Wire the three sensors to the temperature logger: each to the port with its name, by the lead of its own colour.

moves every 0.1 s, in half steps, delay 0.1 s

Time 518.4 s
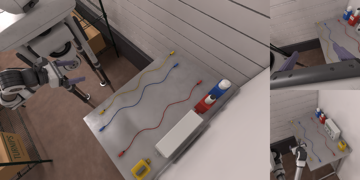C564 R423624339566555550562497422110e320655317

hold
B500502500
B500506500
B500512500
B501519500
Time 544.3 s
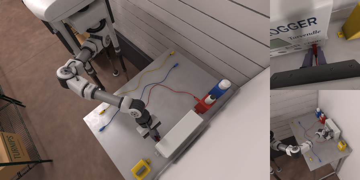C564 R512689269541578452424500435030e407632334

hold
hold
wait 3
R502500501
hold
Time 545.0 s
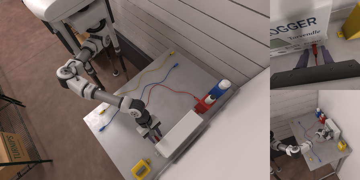C564 R513689269541578452424500435040e408632334

R502500501
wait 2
R487480509500502500500
R474464518500506500500
R463456521499516498500
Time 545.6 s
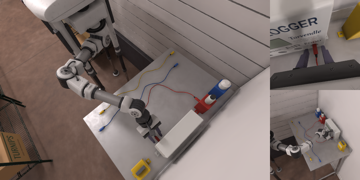C564 R511686270540578452423500436040e405629336

R459462520499526498500e470478517
R451468518496534499500e469490514
R445474518496536499500e468502512
R439480518494538498500e470506510
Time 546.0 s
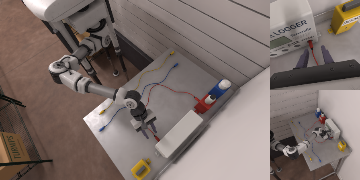C564 R502679274531577444412500452040e399627339

R437484518496540499500e471498513
R436488515496540499500e476496512
R436490515496540499500e479508507
R433494517494540500500e479510507
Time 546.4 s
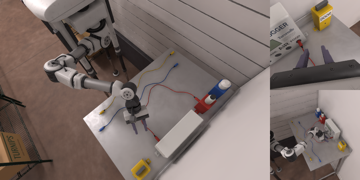C564 R489676277515574435403501478040e393627341

R433498518494540500500e483498510
R433500518496540501500
R433500517496540501500
R431502516496540501500
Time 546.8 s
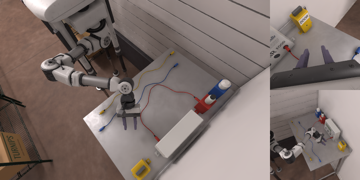C564 R475675281496572431400501506040e390626343

R431502518496540501500
R433504518495540503500
R433508518495540503500
R433510518495540503500
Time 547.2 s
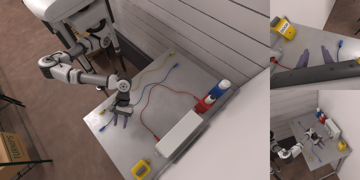C564 R461676284476569432406501534040e388624345

R433512518497540503500
R434516515497540503500
R437520511497540503500
R442524509497538503500e504492501
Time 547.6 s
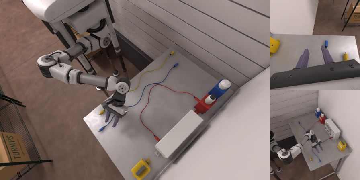C564 R447679288457567440419501559040e387625346

R449526504497532503500e506492500
R455530498497524503500e501502498
R465534492499514502500
R479524494500506500500
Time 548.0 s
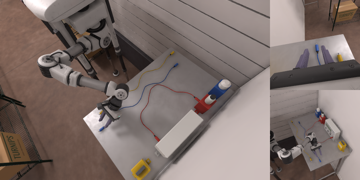C564 R437685288444565449433500574040e387625345

hold
hold
R500500500
R499504498
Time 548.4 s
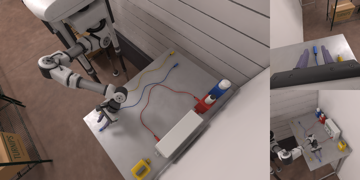C564 R435687287443565450434500575040e386626345

R496518493
R493536488500502500500
R492544485
R493542488
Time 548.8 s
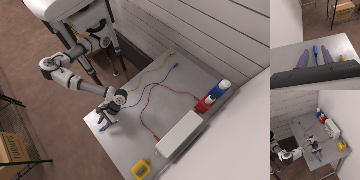C564 R434693285443566450435500576040e387629344

R494532490
R495524495
hold
R500504500
